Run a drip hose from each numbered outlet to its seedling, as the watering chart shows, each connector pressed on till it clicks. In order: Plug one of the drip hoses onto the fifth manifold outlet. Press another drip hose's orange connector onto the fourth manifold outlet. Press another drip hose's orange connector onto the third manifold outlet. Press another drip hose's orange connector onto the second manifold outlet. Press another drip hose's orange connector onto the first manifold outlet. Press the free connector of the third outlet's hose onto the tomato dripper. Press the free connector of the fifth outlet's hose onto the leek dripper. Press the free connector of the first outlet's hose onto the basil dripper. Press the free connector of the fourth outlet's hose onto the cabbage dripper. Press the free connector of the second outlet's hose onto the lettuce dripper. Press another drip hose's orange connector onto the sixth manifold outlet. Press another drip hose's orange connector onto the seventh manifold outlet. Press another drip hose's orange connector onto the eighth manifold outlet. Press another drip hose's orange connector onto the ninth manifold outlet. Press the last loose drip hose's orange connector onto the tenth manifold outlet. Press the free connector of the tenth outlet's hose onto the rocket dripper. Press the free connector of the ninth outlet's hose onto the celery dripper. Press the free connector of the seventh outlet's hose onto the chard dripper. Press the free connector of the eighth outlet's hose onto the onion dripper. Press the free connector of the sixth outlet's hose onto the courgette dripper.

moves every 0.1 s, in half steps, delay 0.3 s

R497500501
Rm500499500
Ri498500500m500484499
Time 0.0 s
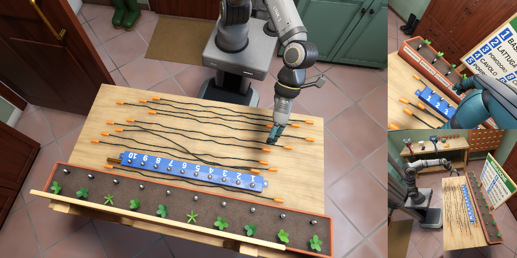C565 R554666325500600500465500406081t513490603i518589604m503590605e537606425

R498498499i496500500m500463488
Ri496500500m501452468
Ri497500500m502463463
Rm502482472
Rm501495487
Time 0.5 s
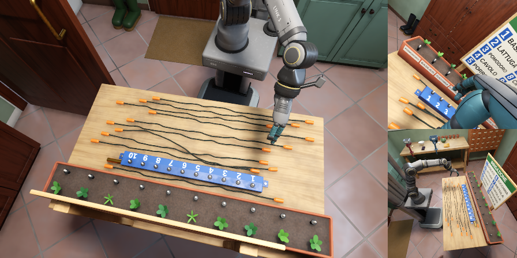C565 R553666325500600500465500406074t513490603i515589604m503564600e537606425

Rm500498494
Rm500500496
R497494501m500500497
R497480501e500482500
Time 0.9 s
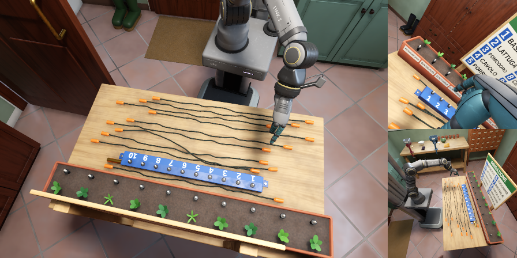C565 R554666325500600500465500406060t513490603i513589604m505536566e537606425

R498460499e500464500
R498446499e500450500
R498442499e500446500
R497446501e500446500
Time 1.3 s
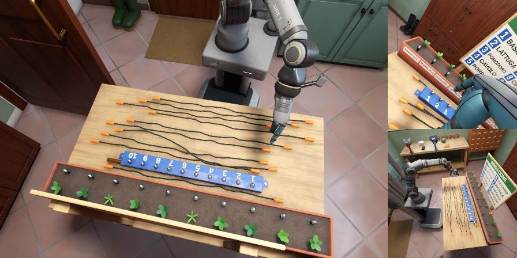C565 R553664325500600500465500406060t513489603i513589604m505536563e537605425

R497456501e500448500
hold
hold
hold
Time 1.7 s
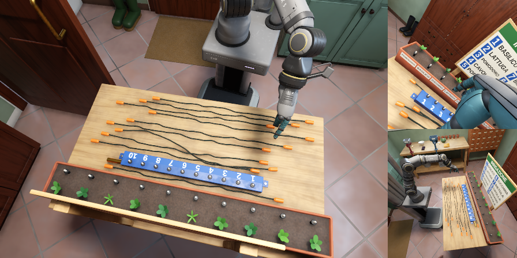C565 R554656325500600500465500406060t513489603i513589604m505536563e537597425

hold
hold
B502500502
B511502512
B525506528
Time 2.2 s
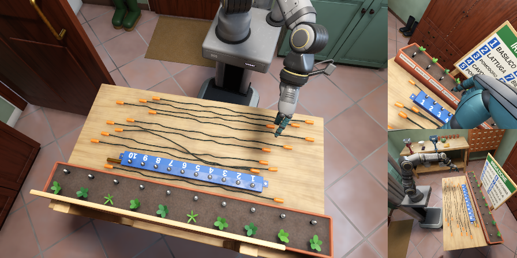C565 R553653325500600500465500406060t513489603i513589604m505536563e537592425

B537510541
B541511544
B535509538
B521504523
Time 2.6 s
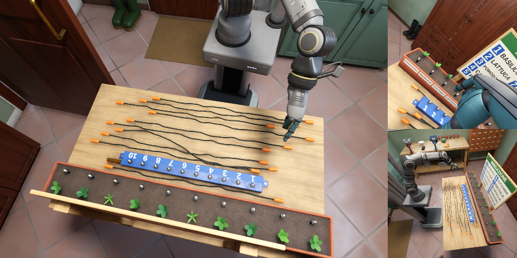C565 R560652319500600500470500405060t513489603i513589604m505536563e538592420

hold
hold
hold
hold
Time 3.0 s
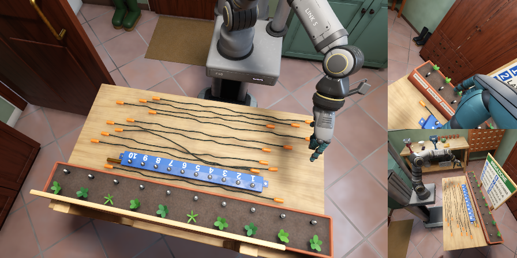C565 R572653308500600500479500402060t513489603i513589604m505536563e542592405

hold
hold
R496506500499500497500
R480540499498498486500t500506501i500495501
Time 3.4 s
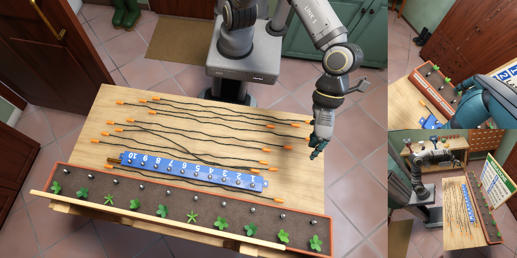C565 R572653309500600500479500402060t513489603i513589604m505536563e542592405

R463582501496498473500t500511501i500489501
R450612501494498463500t500512501i500488501
R447622502492498458500t500513500i500487500
R445624501491496457500t500512500i500487500
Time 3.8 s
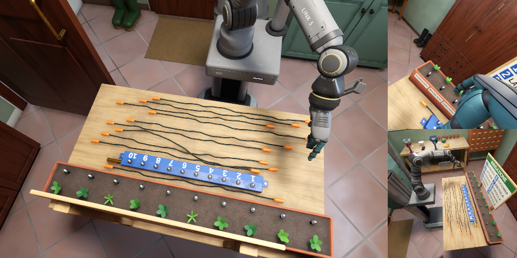C565 R571656309504600499480500402056t513492604i513586605m505536563e541592406

R445626501492496458500t500512500i500487500
R445626501491498460500t500513500i500488500
R448622500491498461500t500511500i500489500
R460612500491498464500t500509500i500495500
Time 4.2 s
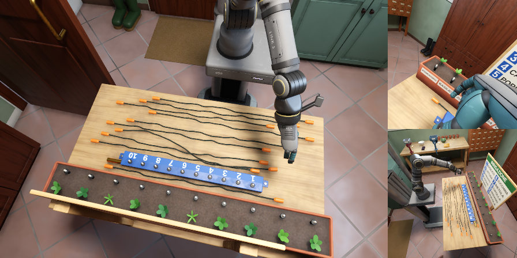C565 R563677309528596496482501402033t513508604i513569605m505536563e536593404

R471602499493498470500t500502500i500496500
R483596498495498475500t500503500
R491588500496500482500t500504499i500495499m500500499e433582459
R495560502497500487500t501516495i502483495m500500498e464556473
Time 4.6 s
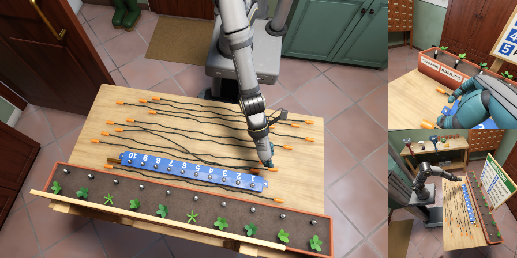C565 R555698309548588493484501401015t513520605i513558605m505536563e517602392

R499530502t500504499i500496499m500501500e487526486
Rt500497501i499504501
Rm500500501
hold
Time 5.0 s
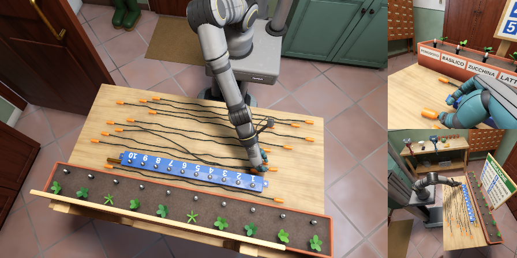C565 R554711309556582491484500401002t513528603i514548603m505536562e504616385

R501500498
R513508496
R528520494
R532530494
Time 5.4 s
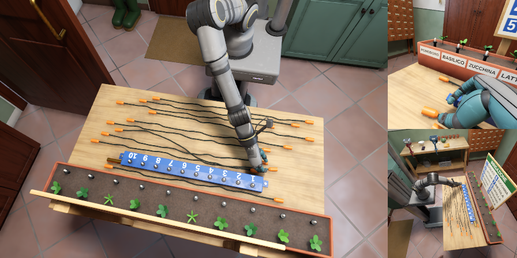C565 R554712309557582491484500401011t513522604i513556605m505537563e504617384

R527534496500502500500
R518532500
R510530503
R503520504
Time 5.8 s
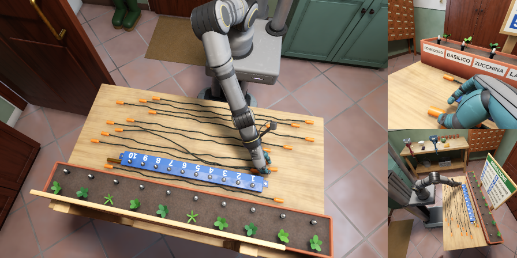C565 R559716308557582491484500401012t513522605i513556605m505536563e506618381

hold
R500502500
R500500500
hold
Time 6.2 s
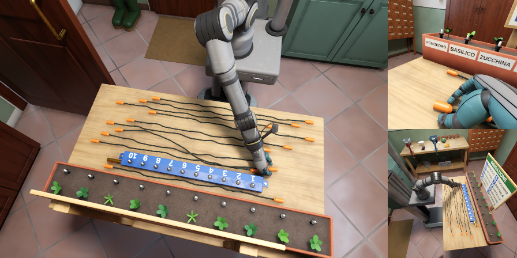C565 R560720308557582490483500401012t513522605i513556605m505536563e509621378

hold
Rt499501500
R500502500
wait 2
R498502499t499504500i500498500
R498500499t499506500i500496500
Ri500496500
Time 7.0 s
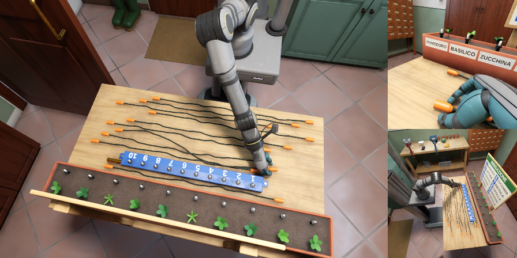C565 R560721308557582490483500401011t513522605i513556605m505536563e509621378

Rt499506499i500495500
Rt499506499i500495500
R500498500t499505500i500499500
R499488502t500507498i501493498m500500499
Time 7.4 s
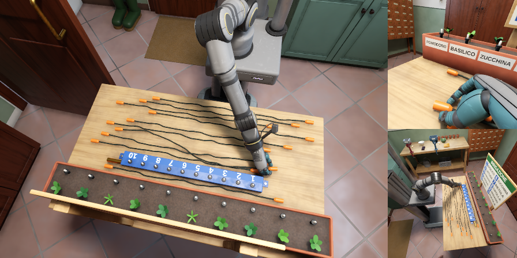C565 R560721308557582491483500401006t514526605i513553605m505536562e509621378

R499480502t501514495i503486494m500500497
R498480499t501511496i502487496
Rt501510497i502489497m500500497
Rm500500497
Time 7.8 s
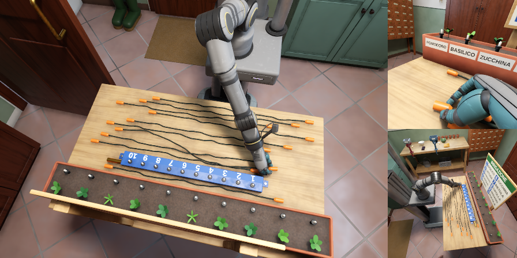C565 R560720308557582490483500401002t513529605i513552606m505536562e509621378

hold
Rm500500497
hold
hold
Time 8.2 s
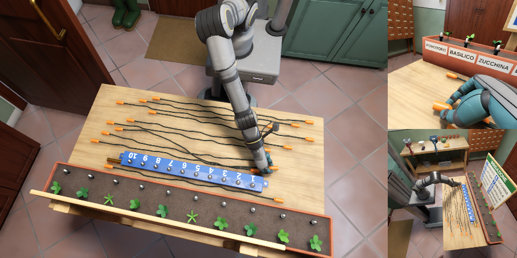C565 R560718308557582490483500401002t513529605i514551606m505537558e509619379

R464488509499500502500m500500498
R431474516500500504500
R411452520502500510500
R414436519504502518500m500501498
R424424513508502529500t502511496i501489496
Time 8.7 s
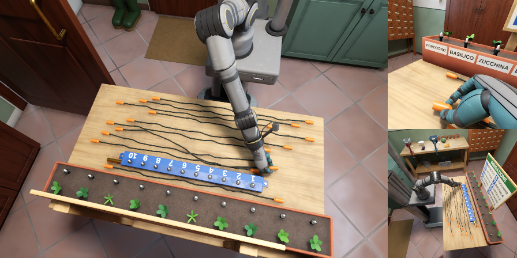C565 R559717309557582490483500401002t513529605i514550606m505537556e508619380

R431422507510504537500t502514496i501486495
R441426501510504541500t502516495i502484494
R448432496511504544500t502518493i503483493
R455438491510504546500t502520492i504481492
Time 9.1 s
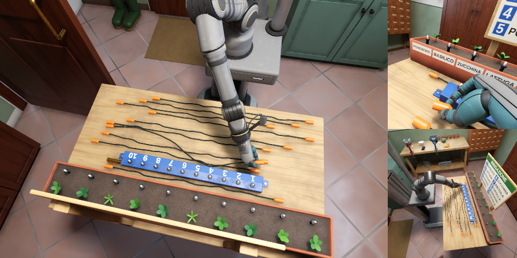C565 R544708312549587491482500402002t513529605i514550606m505537553e505610390

R459442488510506546500t502521491i504479490
R458446485509506547500
R456450484509506547500
R452456484509504547500
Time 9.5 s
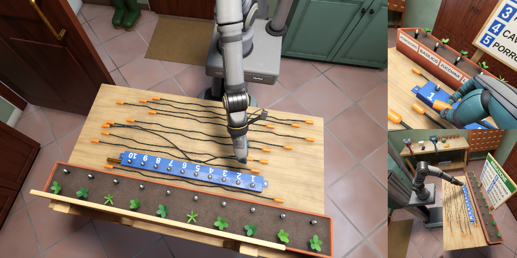C565 R534697312525597497480502402002t514530605i513550606m506538553e520598396

R449464485511504548500
R446474483511504548500
R444482482511506548500
R439490482509506547500
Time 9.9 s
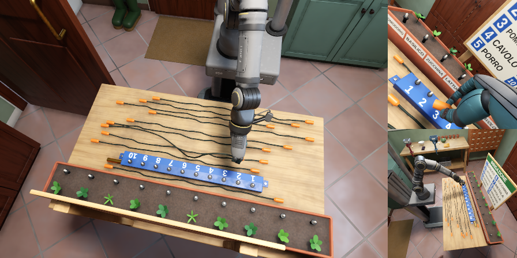C565 R526689310498600502476501403001t514530604i514550605m506538553e534595398

R439496482509506547500e528524467
R438502484509504547500
R439508482509504547500
R441514483509504547500
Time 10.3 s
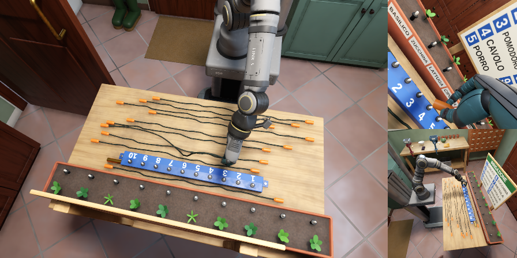C565 R515685307471595509473501404001t514530604i514550605m506538553e541597395

R443522484509504547500
R448536487510504546500
R454550488510504546500
R464566491509504540500
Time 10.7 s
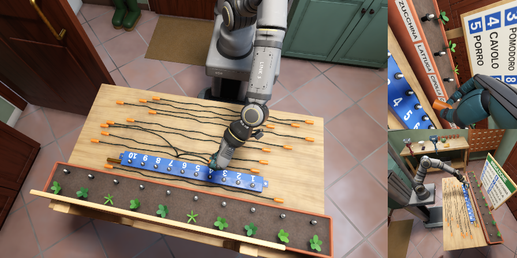C565 R504686305446583515471499404001t514530604i514550605m506538553e545603388

R476572494507502530500
R486554497504502518500
Rt502518493i503482493
Rt501511496i501488496m500500499
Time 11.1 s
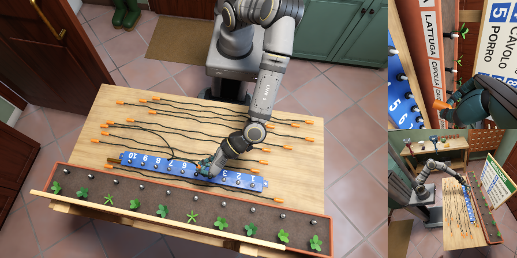C565 R495693303427565522468497405001t514530604i514550605m506538553e552615379

R497502501t501509497i500490496
Ri498489496
hold
Ri501490497
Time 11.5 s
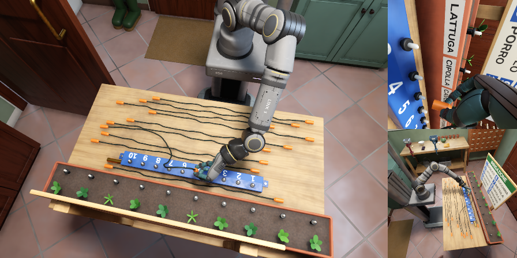C565 R494700303422558524468496405002t514530604i517550606m506538553e554622375

hold
hold
hold
hold
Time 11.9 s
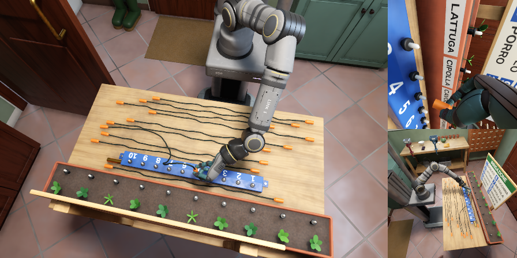C565 R494700303422558524468496405002t514529605i513550605m506538552e554622375

hold
hold
R499504502492500507500
R501510503483500511500
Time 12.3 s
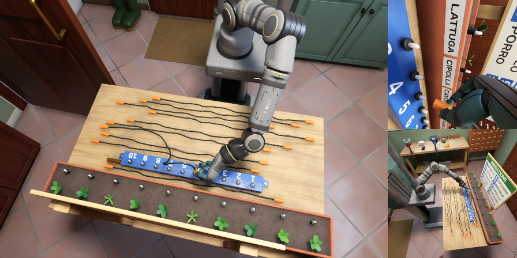C565 R494700303422559524468496405002t514529604i513551606m506538552e554622375

R503514504477498515500
R501514503477498515500
R499510502483498511500
R499504502
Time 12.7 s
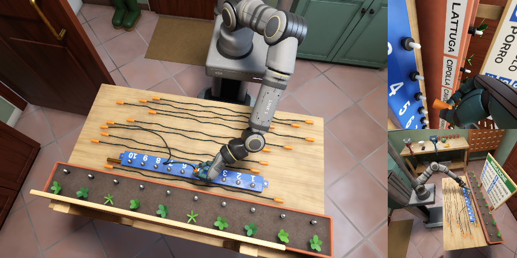C565 R494701303421557521468491406002t514529604i513551606m506538552e556624375

hold
hold
hold
R498502499514502494500
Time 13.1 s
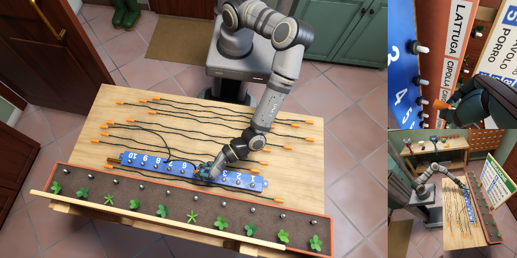C565 R494703303417553514470479407002t514529604i513551606m506538552e562629375

R497506496527502487500
R496508495527502487500
R497510496
R498512499t500510497i502489496
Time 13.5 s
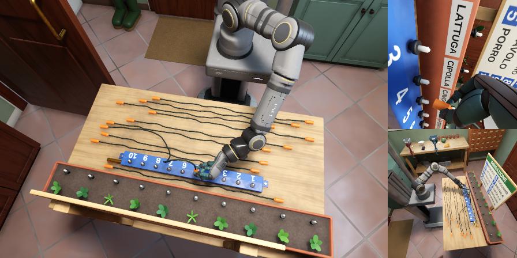C565 R494703303417553515470480407002t514529604i513551606m506538552e562628375

R500514500
hold
R497506501
hold
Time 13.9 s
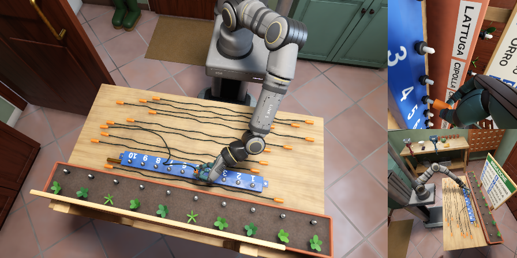C565 R494705302420556523468493405002t514529604i513551606m506538552e557627374

hold
Rt500512496i502487496
R500502500t501516494i503483493m500500501
R501512503495500502500t502524489i505476488
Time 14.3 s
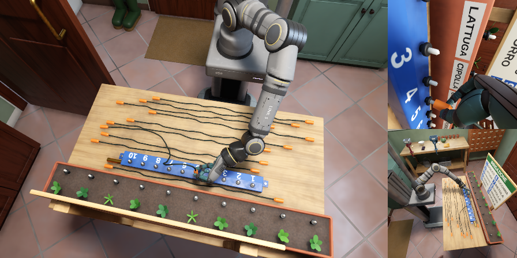C565 R494706302420556523468493405002t514529605i513550605m506538552e557627373

R502522505487500503500t503529486i506472484
R501530507484500505500t504531484i507469482
R501534507487500504500
R499532506
